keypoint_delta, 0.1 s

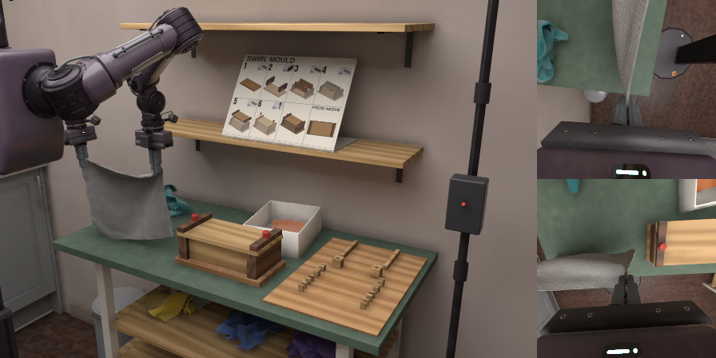R -349 445 1516, 0 100 0, 88 0 -48, 3. L -628 470 1670, 9 99 -5, -49 0 -87, 3. Base. Camera 1588, 0 30 95, 100 0 0

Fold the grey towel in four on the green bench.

R500500500504500498496500502 L500500500502500504498500496 B500500500
